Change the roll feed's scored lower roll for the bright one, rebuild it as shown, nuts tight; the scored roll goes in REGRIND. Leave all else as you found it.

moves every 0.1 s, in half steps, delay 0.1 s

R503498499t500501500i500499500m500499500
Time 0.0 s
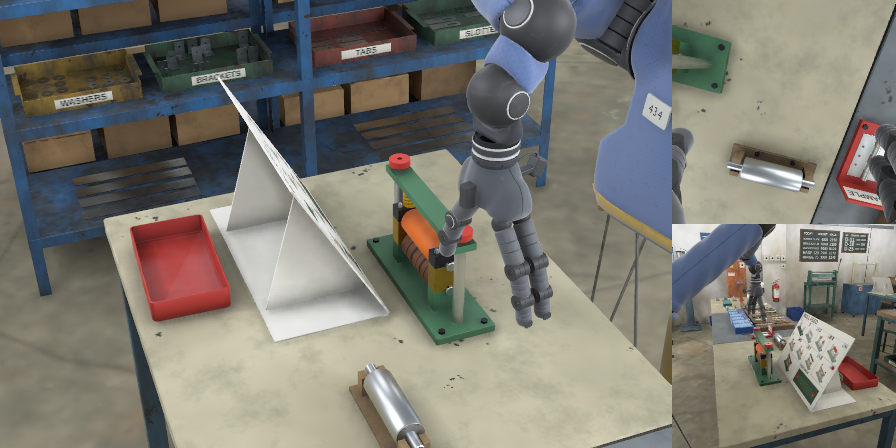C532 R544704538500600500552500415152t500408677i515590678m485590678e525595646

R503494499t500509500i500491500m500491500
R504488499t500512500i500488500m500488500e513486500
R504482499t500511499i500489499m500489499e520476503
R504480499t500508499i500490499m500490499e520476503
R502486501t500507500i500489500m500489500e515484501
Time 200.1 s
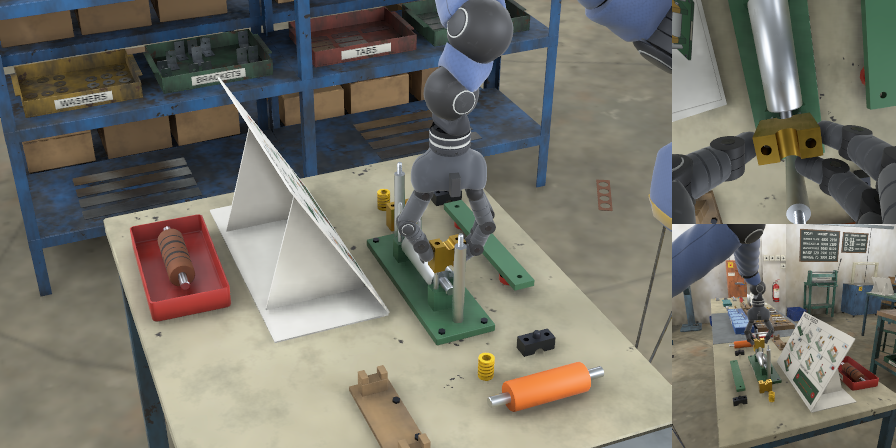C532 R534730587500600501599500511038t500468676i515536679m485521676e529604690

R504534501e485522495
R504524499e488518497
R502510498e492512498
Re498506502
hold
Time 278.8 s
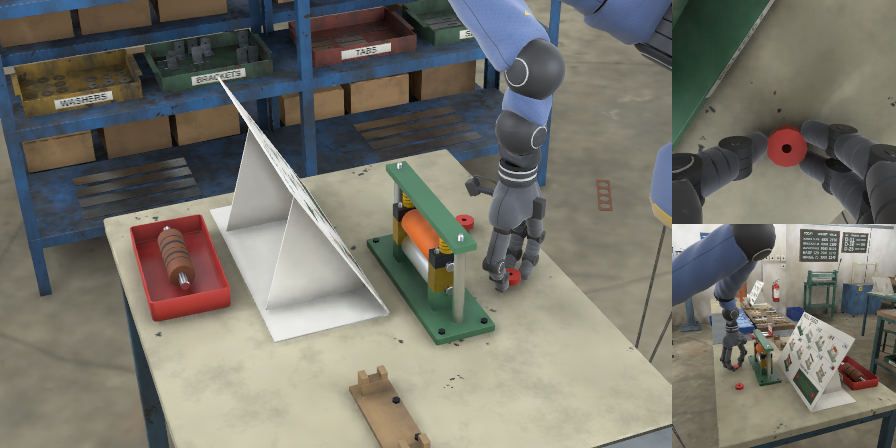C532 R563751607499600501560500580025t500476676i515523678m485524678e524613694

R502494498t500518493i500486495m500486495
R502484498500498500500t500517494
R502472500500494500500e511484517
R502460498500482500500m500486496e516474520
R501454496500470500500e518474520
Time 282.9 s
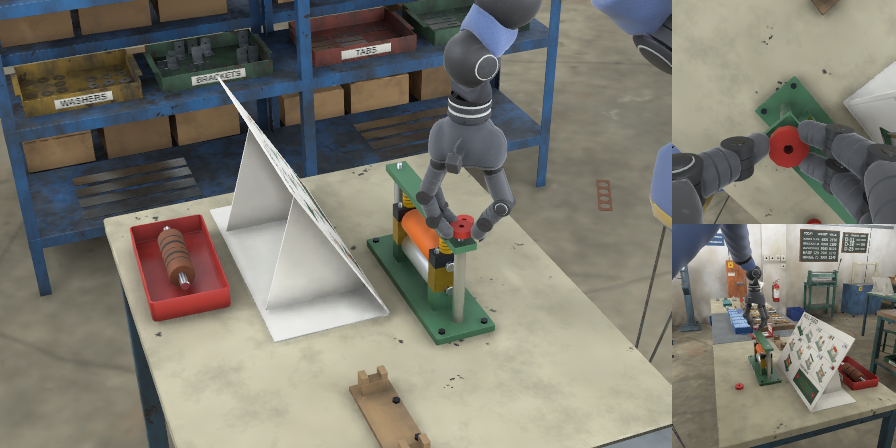C532 R539709577499600500415499553023t500477676i515521678m485525678e542587684

R502500498498592500500
R502500498498596500500
R502500498500596500500e479524501
R502500498500596500500
R502502498500596500500
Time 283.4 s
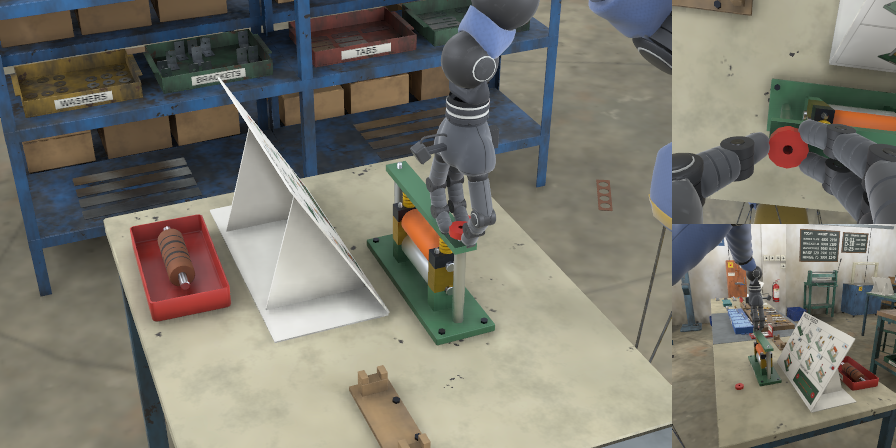C532 R538709577499600500488500599024t500477676i515522678m485524677e537593685

R502502500500596500500e481524504
R502500500498596500500
R502500500498596500500
R502502500500594500500e483524502
R502502500500596500500
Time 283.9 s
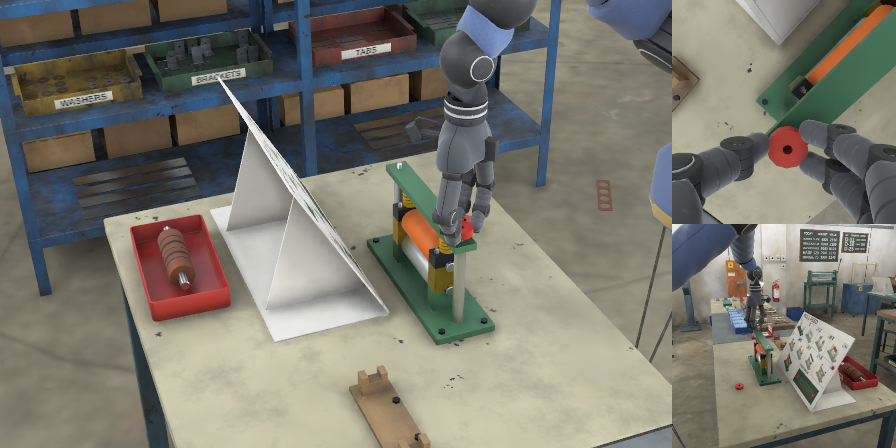C532 R538709578499600500570500571024t500476676i515522678m485524677e533599685

R502500500498596500500e485522505
R502500500498596500500
R502500500500596500500
R502500500500594500500e485520503
R504500501500596500500
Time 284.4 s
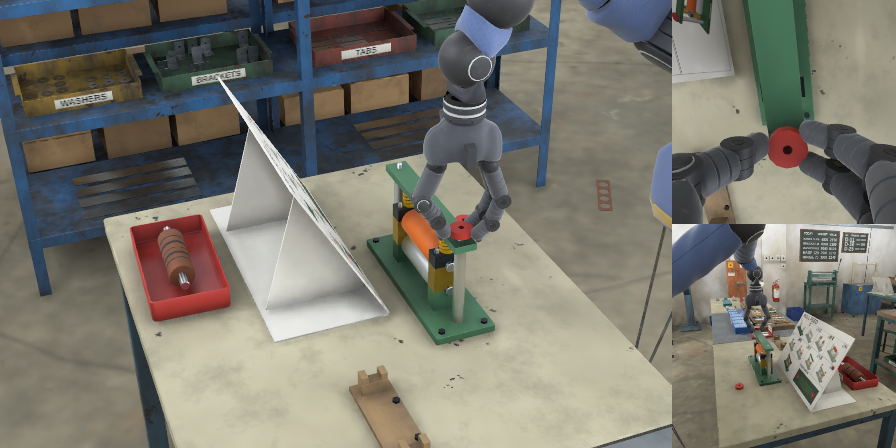C532 R538709578499600500600501498024t500477676i515522678m485524677e530603686

R504500501498594500500e487522505
R502500500498590502500
R504500501500590502500e508490500
R504500499500592500500e511482498
R504500499500594500500
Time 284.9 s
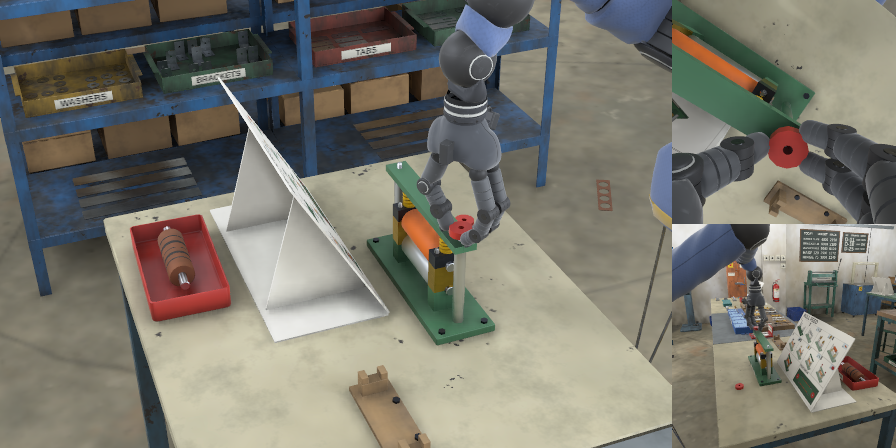C532 R538709579499600500555501417024t500476676i515522678m485524677e530604687

R502500500498594500500e489518504
R502500500498596500500
R504500499500594500500e504494499
R504500499500590500500e511482496
R504500499500590502500
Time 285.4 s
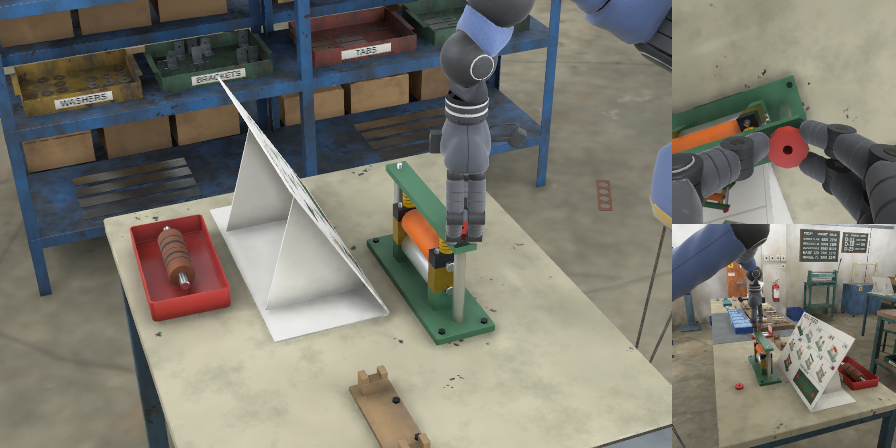C532 R539709579499600500471500404024t500476676i515522678m485524677e530604687

R502500498500592500500e490516500
R502500498500586500500
R502500500500554500500
R502500500500520500500
hold
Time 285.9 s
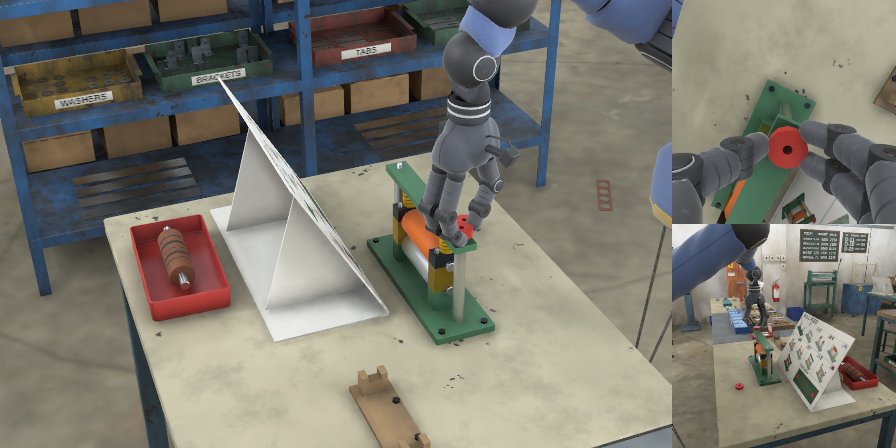C532 R539709578500600500423500437024t500476676i515522678m485524677e528607687

hold
R500500500t500513496i500491498m500488497e506490499
R500498500t500504499i500497499m500496499e513480499
R498498498t500499500i500501500m500501500e513480499
R498498498500492502500t500498500i500502500m500502500e513482499
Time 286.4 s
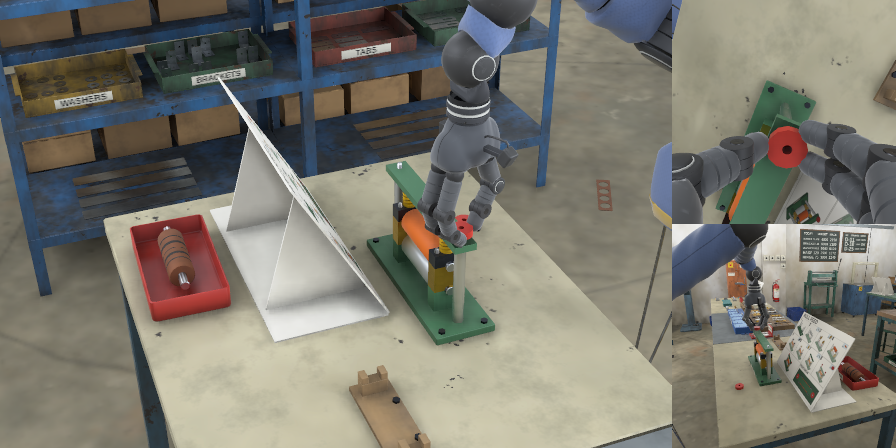C532 R539709578500600500422500437027t500474677i515522678m485524678e530603686

R498496498500460502500t500498499i500504500m500504500e513482499
R500498500502424500500t500498499i500505500m500505500
R502496498502408500500t500495499i500507500m500505500e512484501
R504498499500406500500t500494500
R504496499500406500500e512484501
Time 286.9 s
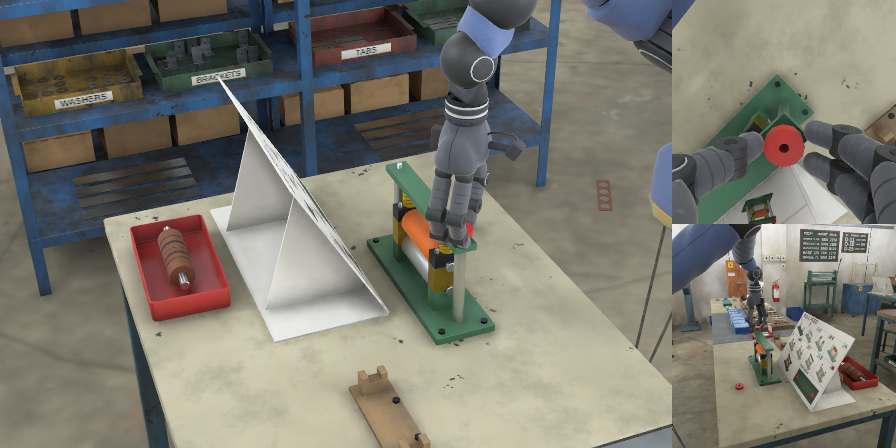C532 R539709578500600500477500403040t500468676i515530678m485531678e534598686

R502496500500406500500t500499500
R504498499500406502500e513482499
R504498499502406502500t500501500
R502496498502406500500
R502496498500408500500
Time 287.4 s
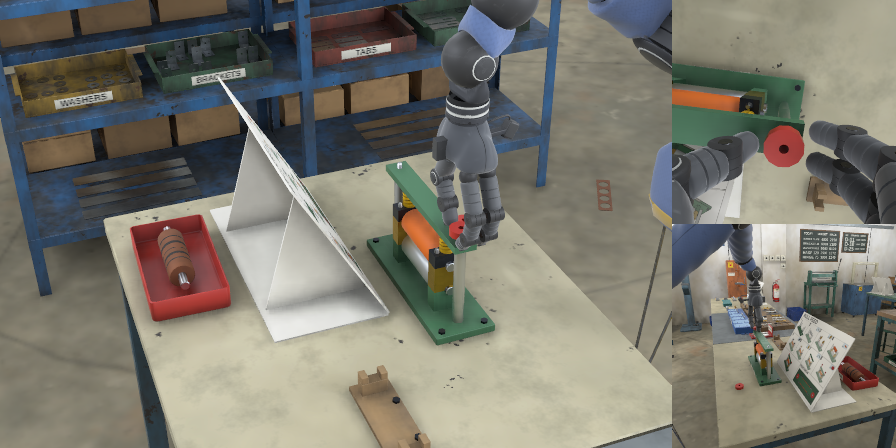C532 R539709578499600500555501416042t500467676i515531678m485531678e537593685

R502498500500412500500
R502498500502412500500
R502496498502408500500
R505496497500406500500e515484499
R504498499500406500500
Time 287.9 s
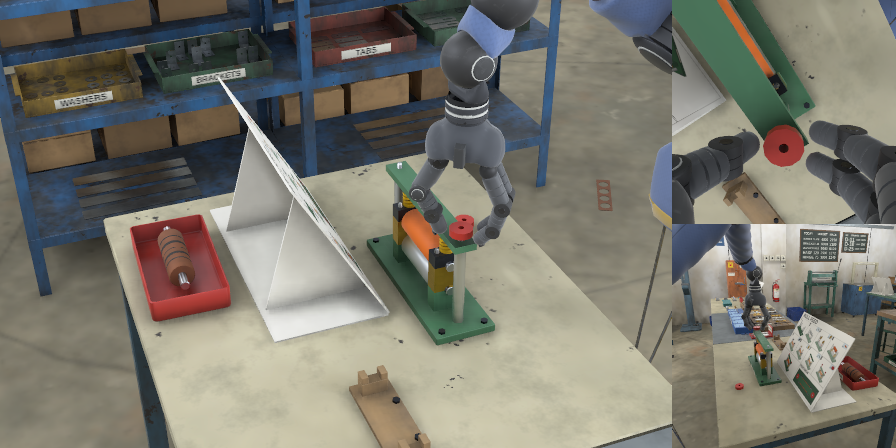C532 R539709578500600501599500488042t500467676i515531678m485531678e541589685

R504498499500408502500e517482498
R502498498500406502500
R502496500500406500500e517482496
R502496500500406500500
R504496499500404500500e518480494
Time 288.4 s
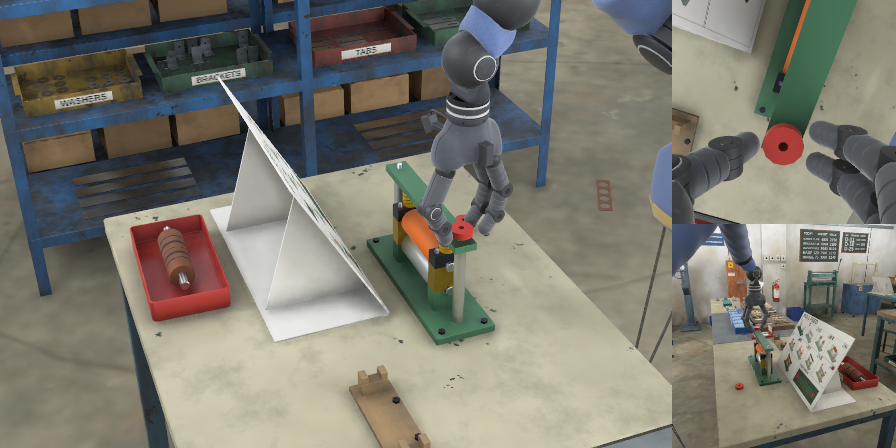C532 R539709578499600500564500577042t500467676i515531678m485531678e546583684

R504498499502402500500
R503498497500402502500e521480490
R502498498500402500500
R504496501500402500500e522480493
R504498499500402500500
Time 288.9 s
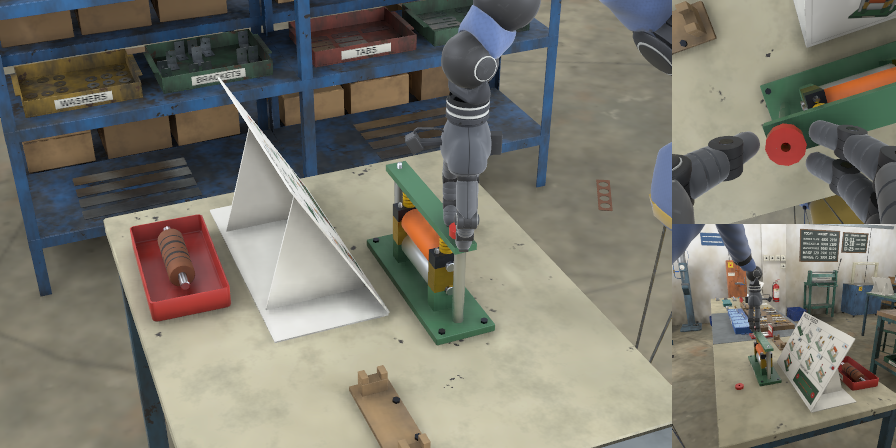C532 R539709578499600500476499597042t500467676i515531678m485531678e553577681

R502498500500400500500
R502496500500402500500e525480491
R504498499500402500500
R505498497500402502500
R502498498500402500500e528480486
